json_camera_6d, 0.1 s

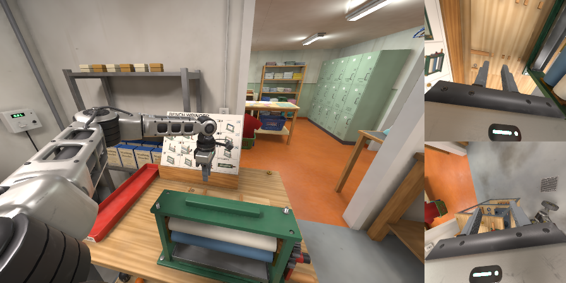R 451 214 30, 29 64 71, -9 76 -64, 61. L -22 136 570, 0 91 41, -25 40 -88, 28. Base. Head 37 25. Camera 535, 0 -91 -42
{"right": {"position": [0.451, 0.214, 0.030], "rotation": [0.952, -0.124, -0.279, -0.090, 0.760, -0.643], "gripper": 0.061}, "left": {"position": [-0.022, 0.136, 0.570], "rotation": [0.969, 0.102, -0.225, -0.247, 0.397, -0.884], "gripper": 0.028}, "base": [0.000, 0.000, 0.000], "head": [0.654, 0.431]}

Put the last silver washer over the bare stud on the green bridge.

{"right": {"position": [0.451, 0.214, 0.030], "rotation": [0.952, -0.124, -0.279, -0.090, 0.760, -0.644], "gripper": 0.061}, "left": {"position": [-0.058, 0.147, 0.618], "rotation": [0.980, 0.082, -0.182, -0.200, 0.410, -0.890], "gripper": 0.028}, "base": [0.000, 0.000, 0.000], "head": [0.652, 0.431]}
